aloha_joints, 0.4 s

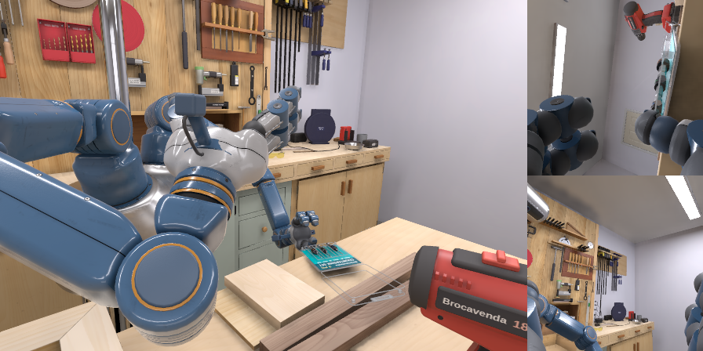R joints 87 64 68 83 43 105 -13, 373 -403 387, 4 80 60, 100 -4 -1, 115, tips 0 -72 116, 15 70 117, -15 71 117. L joints 45 102 27 70 60 81 -169, 498 51 28, 37 -80 48, 20 -44 -88, 28, tips 0 26 108, 15 -25 109, -15 -24 109. Torso joints 245. Camera 456 -774 403, -11 96 -25, 99 12 2
[0.780, 1.772, 0.466, 1.217, 1.044, 1.410, -2.953, 0.24, 0.000, 0.026, 0.108, 0.015, -0.025, 0.109, -0.015, -0.024, 0.109, 1.521, 1.116, 1.188, 1.451, 0.758, 1.831, -0.225, 1.00, 0.000, -0.072, 0.116, 0.015, 0.070, 0.117, -0.015, 0.071, 0.117, 0.245]

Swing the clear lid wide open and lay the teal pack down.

[0.896, 1.651, 0.430, 1.351, 1.001, 1.452, -2.949, 0.25, 0.000, 0.027, 0.108, 0.015, -0.024, 0.110, -0.015, -0.025, 0.109, 1.520, 1.116, 1.188, 1.450, 0.758, 1.831, -0.225, 1.00, 0.000, -0.072, 0.116, 0.015, 0.071, 0.117, -0.015, 0.071, 0.117, 0.245]
